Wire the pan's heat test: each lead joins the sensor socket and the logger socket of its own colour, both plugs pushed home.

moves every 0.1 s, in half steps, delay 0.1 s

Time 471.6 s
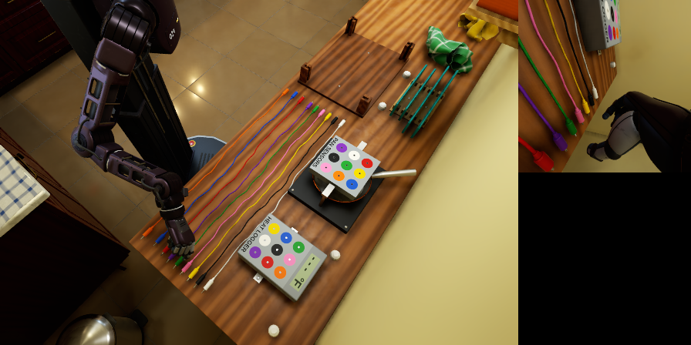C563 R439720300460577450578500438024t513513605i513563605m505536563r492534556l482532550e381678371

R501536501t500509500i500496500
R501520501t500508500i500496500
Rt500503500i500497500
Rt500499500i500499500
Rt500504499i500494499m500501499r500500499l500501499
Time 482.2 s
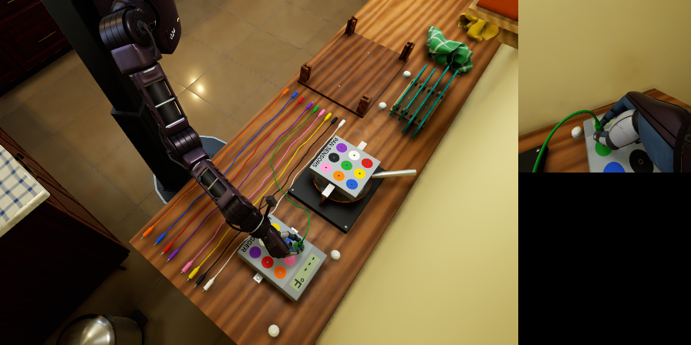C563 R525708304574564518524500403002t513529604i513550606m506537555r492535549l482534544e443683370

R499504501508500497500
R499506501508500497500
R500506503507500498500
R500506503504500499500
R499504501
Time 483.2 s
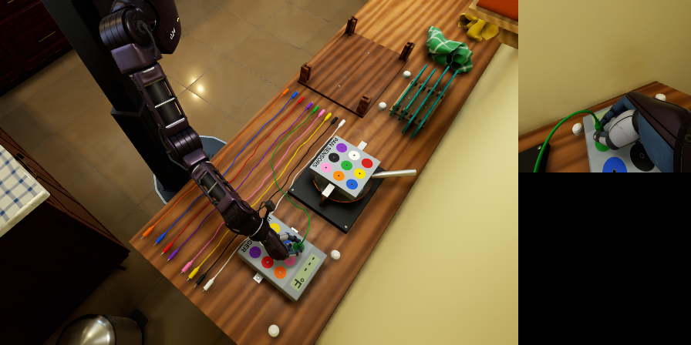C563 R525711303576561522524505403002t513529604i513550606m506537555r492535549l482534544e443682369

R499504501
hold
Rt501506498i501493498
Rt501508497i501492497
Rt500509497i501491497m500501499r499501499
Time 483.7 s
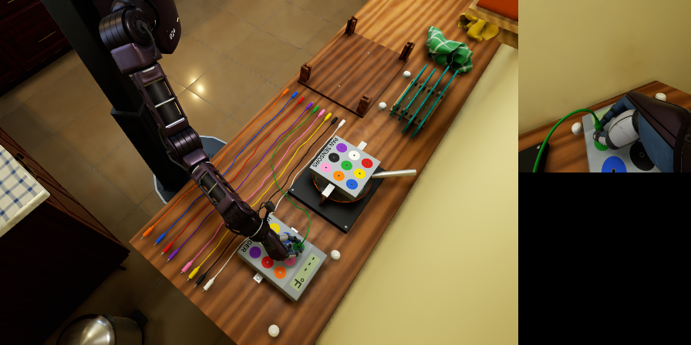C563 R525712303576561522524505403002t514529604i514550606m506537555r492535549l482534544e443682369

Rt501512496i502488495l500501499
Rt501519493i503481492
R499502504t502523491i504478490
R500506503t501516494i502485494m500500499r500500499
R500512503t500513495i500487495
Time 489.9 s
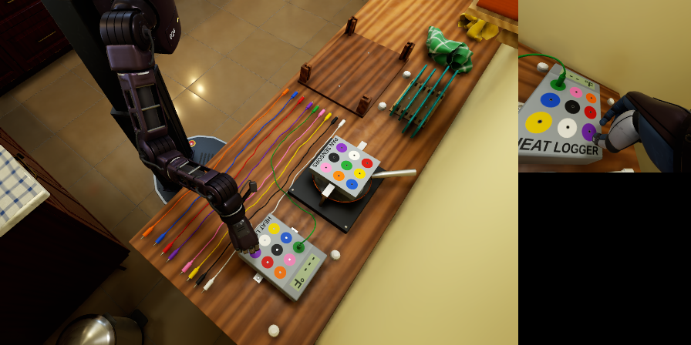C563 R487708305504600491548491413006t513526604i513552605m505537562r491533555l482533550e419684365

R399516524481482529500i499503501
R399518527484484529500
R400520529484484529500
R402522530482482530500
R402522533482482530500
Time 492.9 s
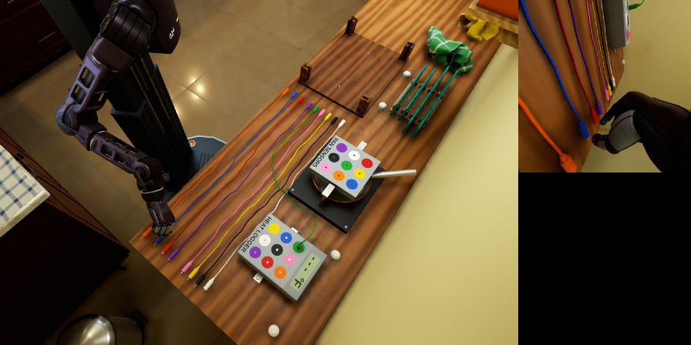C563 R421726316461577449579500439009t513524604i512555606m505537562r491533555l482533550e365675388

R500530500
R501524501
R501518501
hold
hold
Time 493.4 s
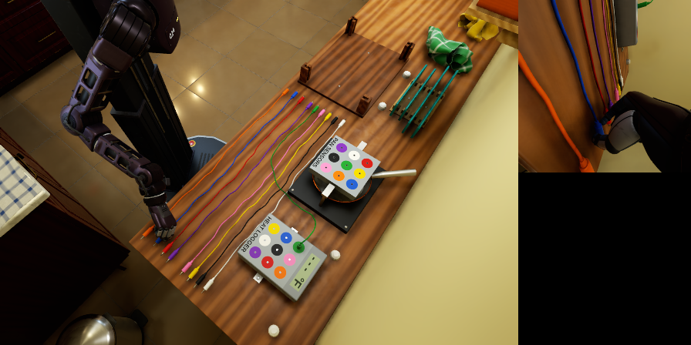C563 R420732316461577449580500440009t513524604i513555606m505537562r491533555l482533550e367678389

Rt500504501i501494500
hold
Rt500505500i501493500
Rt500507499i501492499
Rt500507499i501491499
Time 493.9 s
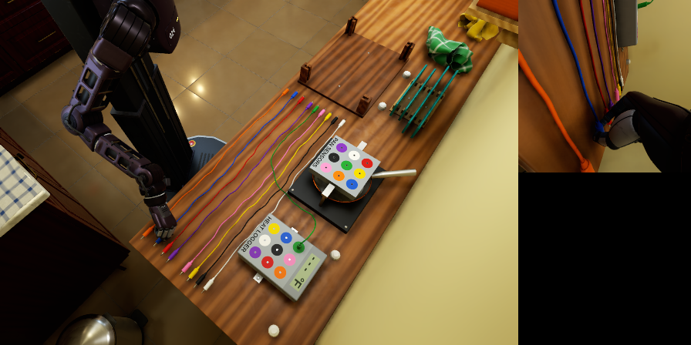C563 R421732316462577449580500440003t512528605i513551607m505537562r491533555l482533550e367678389

Rt500504499i501493498
Rt501508497i502488496m500500499r500501499l501500499
Rt502513495i503484493m500500497r500500497l501500498
Rt502515494i503483493
R501494501t502515495m500500497l501500498
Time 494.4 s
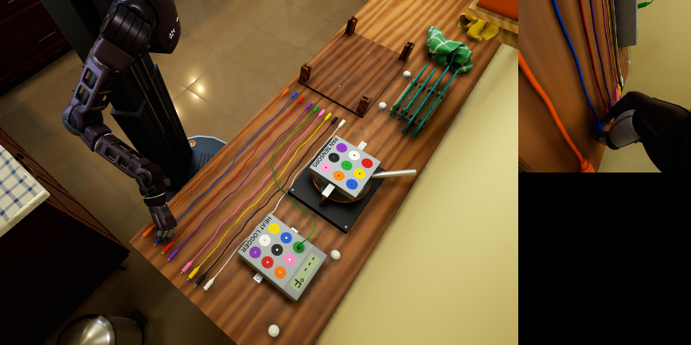C563 R421732316462577449580500440001t512529604i513549606m505537560r492534553l482533548e367678389

R500482503m500500497r500500498l500500498
R501468501t502513496i503486495r500500498
R501462501t501509498i501490497m500500497r500500498l500500498e486480483
R503472503t501507498i501492498r500500498e490484485
Rt501508498r500501498l500501498
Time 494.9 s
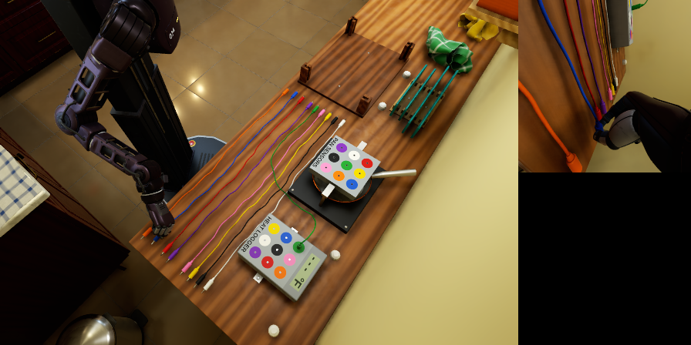C563 R420726316462577449580500440002t512528605i513549606m505537556r492533551l482533546e364674387

hold
hold
R518482498501502499500
R535462498503502494500
R549452498508506486500
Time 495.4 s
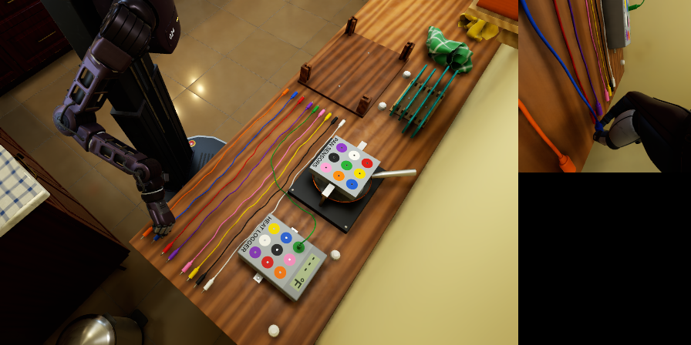C563 R424722315463578450579499439002t512528605i513549606m505537555r492534549l482534544e365674385

R557452499515510479500
R564450497518512473500
R566452497519512471500
R568454496519512469500
R571458496519512469500
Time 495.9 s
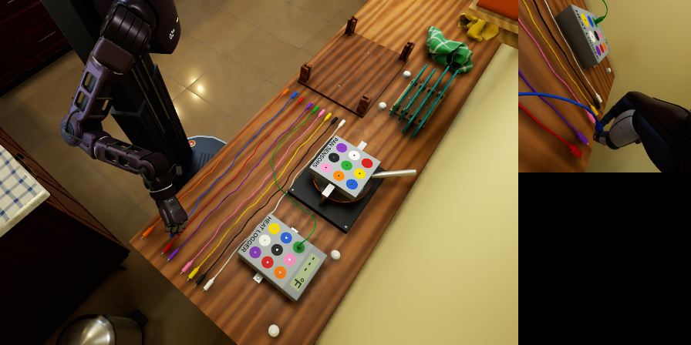C563 R440710315479592467571491430002t512528605i513549606m505537555r492534549l482534544e373676376

R572462497519512469500
R572464497521512470500e550510468
R572468497521512470500e552510469
R575468497519512469500e547502465
R576472499519512469500e542496465
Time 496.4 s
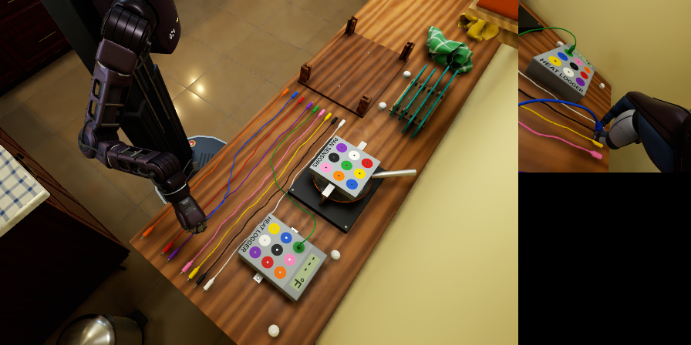C563 R460701314504599486560486421002t512528605i513549606m505537555r492534549l482534544e386679368

R575474497519512469500t502509497i502491497r500501500e548500474
R575476497521512467500t502510497i502489496r500501499e555510483
R576478499519512469500t502512497i502488496m500501499l500501499
R576480499521512470500t501508498i501492498
R576482499521512470500t501509497i501491497
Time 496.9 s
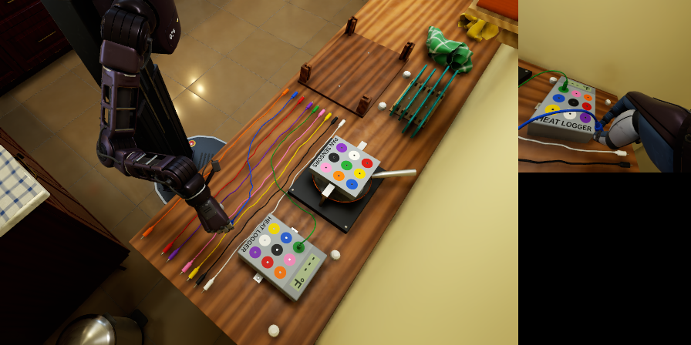C563 R481695314532595503546487412002t513528605i513549606m505538555r492535548l482535544e401681363

R578484497519514469500i501492497
R578488497519514469500i501491497l501500501
R579496496519512469500t502511497i502490497
R576508496519512469500t502512496i502488496m500500499l501500500
R568526493519512469500t502513496i502487495r500501499l500500499
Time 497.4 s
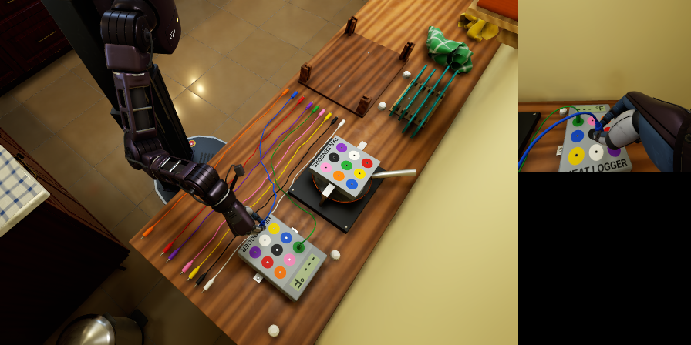C563 R503693312558580514532493406002t513529605i514549606m506538554r492535548l482535544e418685365

R555544492516512471500t502514496i502485495
R541552492515510476500t502515495i503484494m500500499
R532554495512508481500
R524548498505506489500
R518538501
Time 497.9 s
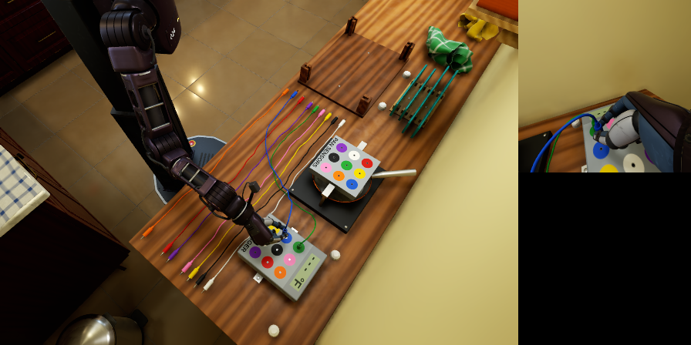C563 R515705310574565518524500403002t513529605i516549606m506538553r492536548l482535543e428688371

R509520503t502513496i500486495
Rt502509498i499491497
Rt502508498i499492497m500500501
R499500501r500500501l500500501
Rm500499502
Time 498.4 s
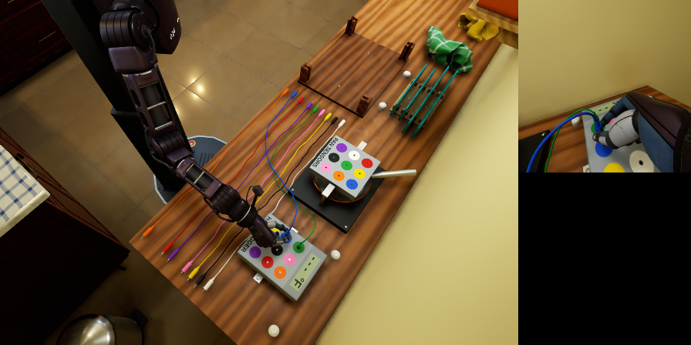C563 R516708310574565518524499403003t513528605i513549606m506538554r492536548l482535543e429688372

Rr500499501
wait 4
R497498503
hold
R497498503
hold
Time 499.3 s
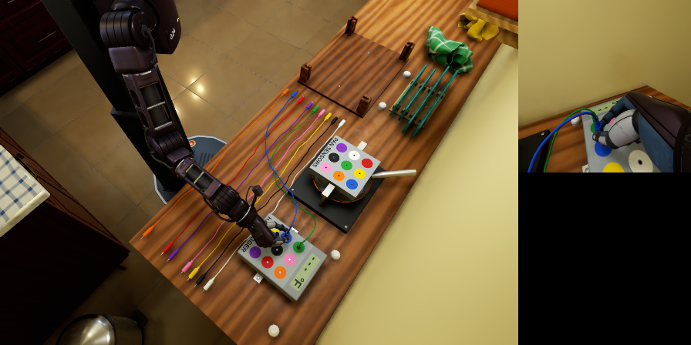C563 R516708310574565518524499403002t513528605i513549606m506537555r492535549l482535544e429688372

hold
R500504503506500497500
R501508501510500496500
R500508500
R499506501
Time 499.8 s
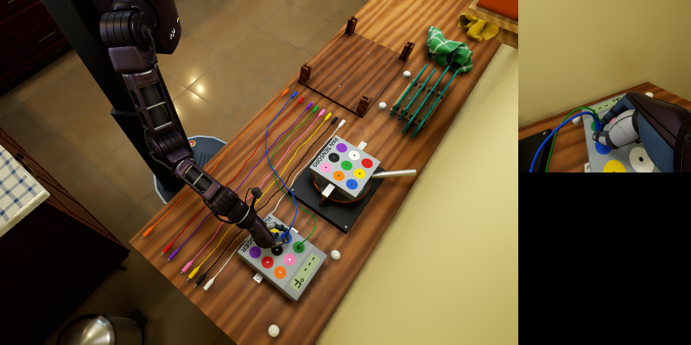C563 R516709310575563520524503403002t513528605i513549606m506537555r492535549l482535544e429688372

R500506503
R500504503
R500506503
R499508501
R500506503
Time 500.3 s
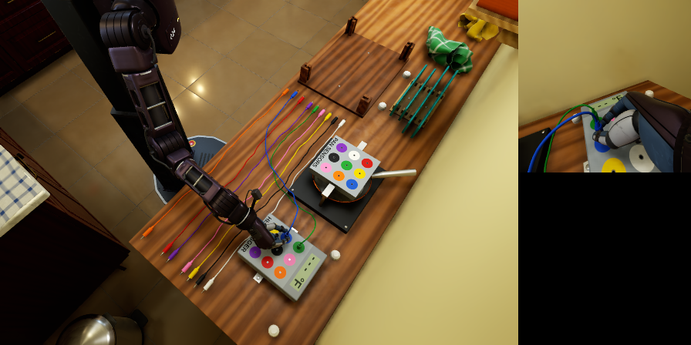C563 R516711310575563520524503403002t513528605i513549606m506537555r492535549l482535544e429688372

hold
R500502503
Rt500511496i501491497
Rt500512496i501490497m500501499
Rt500513496i502488496r500501499l500500499
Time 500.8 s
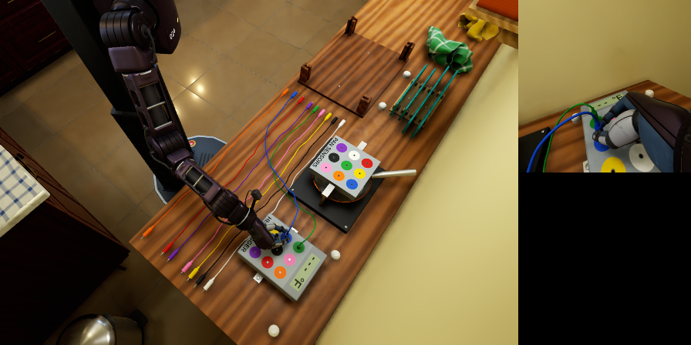C563 R516711310575563520524503403002t513529605i513549606m506537555r492535549l482535544e429688372

Rt501514495i503486495m500501498
Rt501515495i503485494
R500502503t502520492i504479491
R500504503t501518493i502481492r499500499
R500508503t502521492i503479491
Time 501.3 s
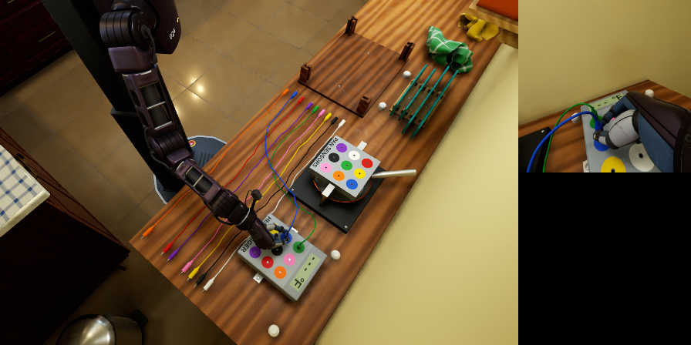C563 R515711310575563520524503403002t513529605i513549606m506538553r492536548l482535543e429688372

R500512503t502523490i504477490
R500514503t502525489i504475488
R500514503
hold
hold
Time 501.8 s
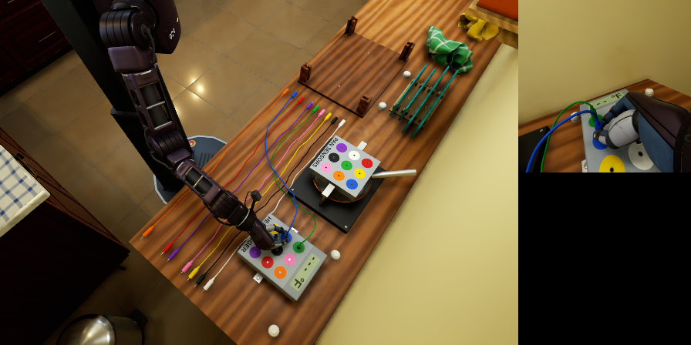C563 R515713310576562520524503403001t514530604i513549606m506538553r491536547l481535543e429688372

hold
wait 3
R500502503
R500496503t501519493i504481492
R501494501t500506498i501493498
Rt501499500i500501500
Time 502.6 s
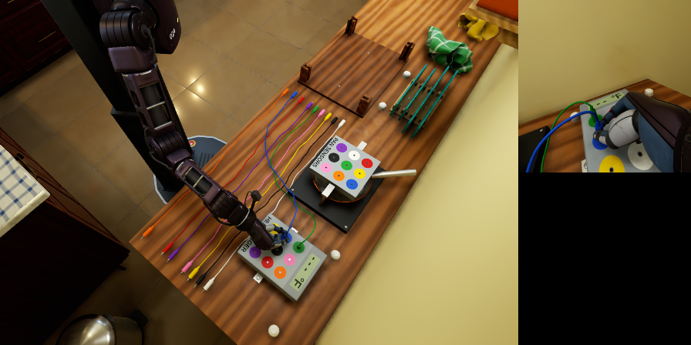C563 R515712310575563520524503403002t513529605i513549606m506538553r491536547l481535543e429688372

R500496503t501497500i500503500
Rt501496500i500505500
Rt500492500i499509499m500498503r500500501l500500501
Rt499495500i499507499m500499503r500498505l501498505
Ri500503500m500499506r500499504l500499504
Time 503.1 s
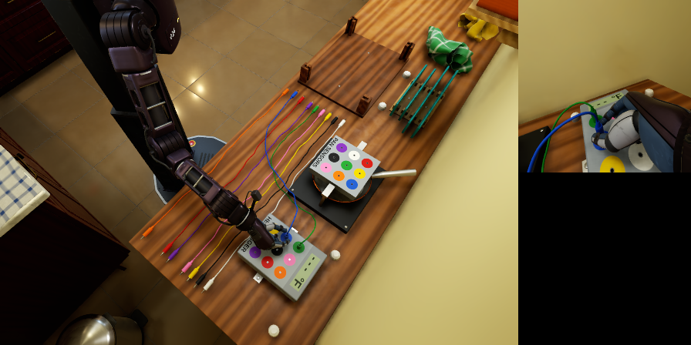C563 R515712310575563520524503403013t513522605i512557605m506536555r491535549l481534544e429688372

Rm500500505l500499502
Ri500499500m500500505r501499503l500500501
R500498503m500500504l501500501
R504496504497500506500m500500502r500499503
R510494507496500513500m499500502r500500502l501500503
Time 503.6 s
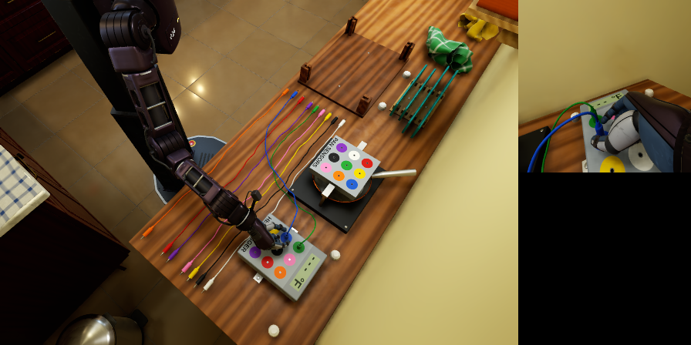C563 R516712310574564520524503403013t513521605i512557605m506536562r492533554l482533548e429688372

R516492510495500520500l500499502
R519490510492500526500l500500501
R520492514489498531500l500500501
R519492515489498534500
R517492517491500530500
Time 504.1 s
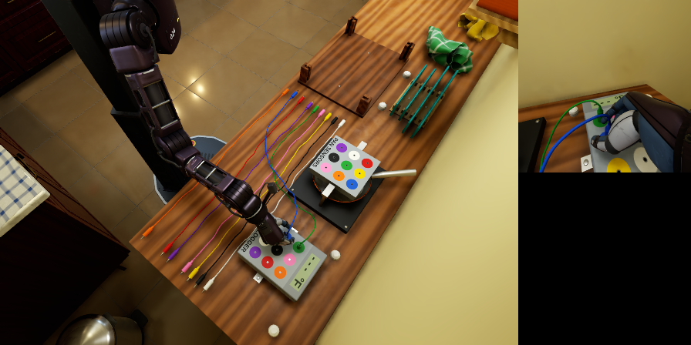C563 R520711313556582515524502403013t513521605i512558605m505536562r492534555l482533550e437686371

R514494514492500526500
R512496514493500521500i500499500
R510496513495500517500
R509504511m501500499
R506512508
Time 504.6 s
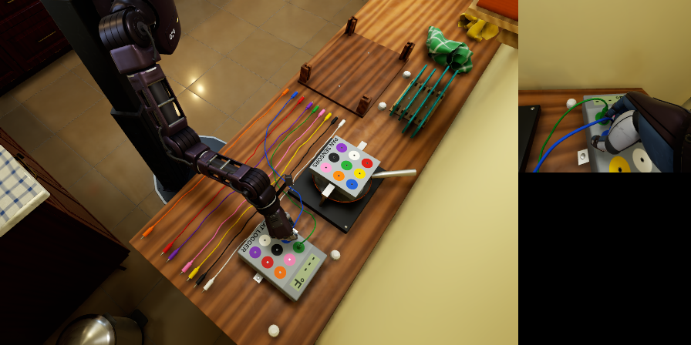C563 R521711315541591510523500403013t513521605i513557605m505537563r492534555l482533550e442684371

R501518504
R499522501
R496530499
R496536499
R497538500m499500503
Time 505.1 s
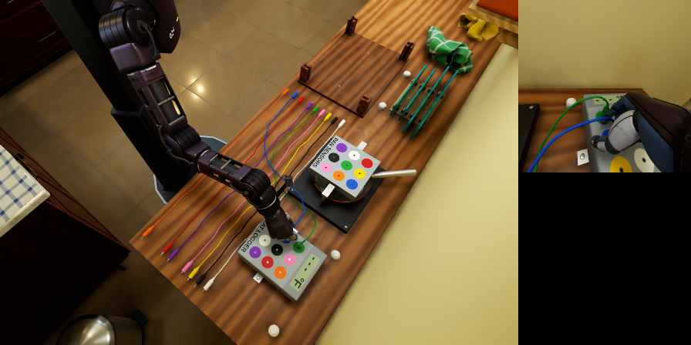C563 R521713314542590509523499403013t513521605i513557605m506536556r492534555l482533550e442683371

R499538501m499500505
Rm499500506
Rm499500506
Rm500501506
Rm500501507
